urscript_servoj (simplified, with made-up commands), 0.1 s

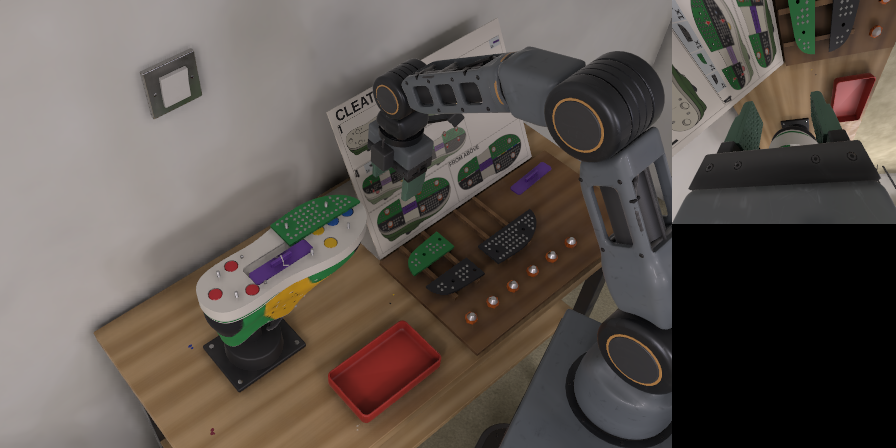R joints 18 26 99 0 55 -89, 506 -142 216, 1 0 -100, -94 33 -1, 60. Torso joints 516. Camera 141 633 1118, 34 -54 -77, -85 -52 -1
servoj([0.3094, 0.4542, 1.7218, 0.0046, 0.9603, -1.5492])
rq_move(92)
set_torso([0.516])

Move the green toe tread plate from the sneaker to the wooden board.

servoj([0.2069, 0.4636, 1.5890, 0.0041, 1.0842, -1.4464])
rq_move(81)
